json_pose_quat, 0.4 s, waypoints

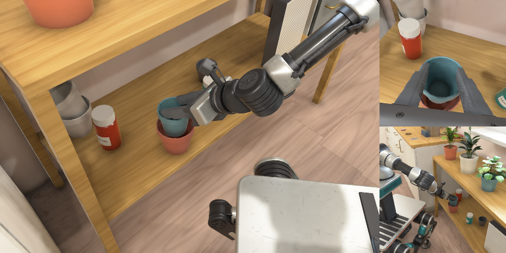R 440 -360 162, 68 -40 -62, -51 -86 0, 51. Camera 332 215 755, 8 -65 -75, -99 -12 0
{"arm": {"position": [0.440, -0.360, 0.162], "rotation": [0.113, 0.867, -0.236, 0.424], "gripper": 0.051}}

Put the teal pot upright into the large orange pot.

{"arm": {"position": [0.438, -0.360, 0.116], "rotation": [0.115, 0.867, -0.237, 0.424], "gripper": 0.054}}
